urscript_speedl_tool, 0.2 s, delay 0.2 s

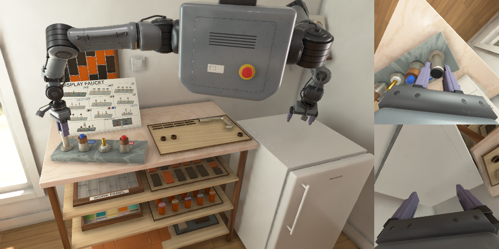R 594 577 1145, 11 88 46, -97 0 23, 94. L -564 639 1049, 0 100 0, -76 0 65, 33. Base. Camera 766, 2 48 88, 100 -4 0

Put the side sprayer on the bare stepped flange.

speedl(in_tool([0.000, 0.000, 0.000, 0.00, 0.00, 0.00]), a=5) # right
rq_move(0) # right
speedl(in_tool([0.000, 0.000, 0.000, 0.00, 0.00, 0.00]), a=5) # left
rq_move(123) # left
set_base([0.000, 0.000, 0.00])
